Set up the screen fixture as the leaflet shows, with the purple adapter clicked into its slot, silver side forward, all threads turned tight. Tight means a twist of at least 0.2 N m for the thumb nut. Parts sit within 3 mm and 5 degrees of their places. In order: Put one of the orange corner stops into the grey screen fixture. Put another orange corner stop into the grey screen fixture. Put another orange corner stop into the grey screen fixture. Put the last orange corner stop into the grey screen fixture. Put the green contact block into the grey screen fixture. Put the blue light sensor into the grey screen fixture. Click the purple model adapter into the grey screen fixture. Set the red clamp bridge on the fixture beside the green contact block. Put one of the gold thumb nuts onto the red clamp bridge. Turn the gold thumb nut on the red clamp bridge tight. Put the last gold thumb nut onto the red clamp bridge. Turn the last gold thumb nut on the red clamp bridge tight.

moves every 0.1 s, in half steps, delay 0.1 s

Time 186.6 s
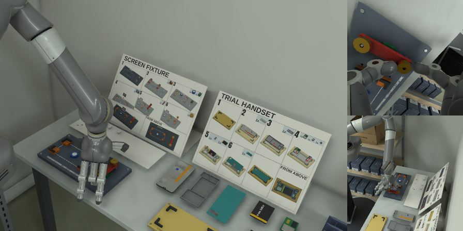C535 R456730477499600500510500400029t500473657i530619662m500525660r470619662e395586494

R500500500500404500500i500506496r500505495
R502500500500404500500
R502500500500406500500r500502498
R500500500500406500500
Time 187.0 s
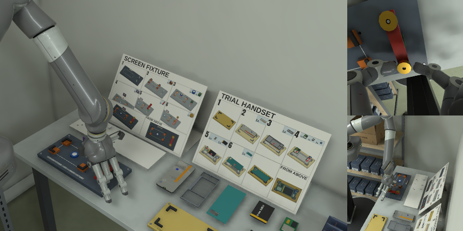C535 R456731477499600500574500433029t500473657i530624657m500525660r470624657e399582492

R500500502502406500500r500501499e520484491
R500500500500406500500
R500500500500406498500
R500498502500410498500
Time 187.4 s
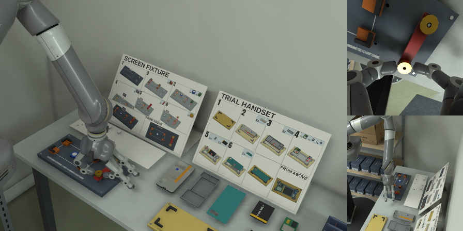C535 R456731477500600500600500500029t500473657i530624657m500525660r470624657e403579490

R500498500500422500500i500501500
R500500500500454500500
hold
hold
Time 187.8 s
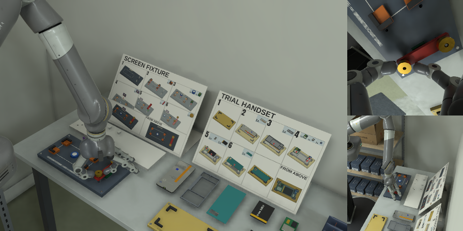C535 R456730477500600500593500537029t500473657i530624658m500525660r470624657e406577488

Ri500501499
Rt500504501m500495500
Rt500505501
R500500500500504500500m500495499
R502500500500510500500t500499500m500499500
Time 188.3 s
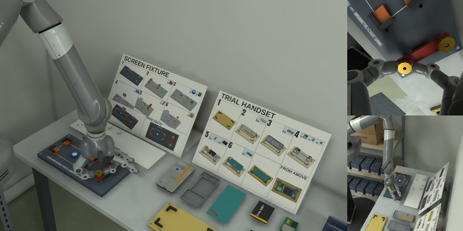C535 R456730477500600500593500536023t500476658i530623658m500522661r470624657e406577488

R502500498500516500500t500503497i500499500m500492496r500498502e493508505
R502500498500532500500t500508495i500496503m500486492r500496504
R500500500500552500500t500512494i500493506m500482490r500493506
R500500500500574500500i500494505m500484492r500492506
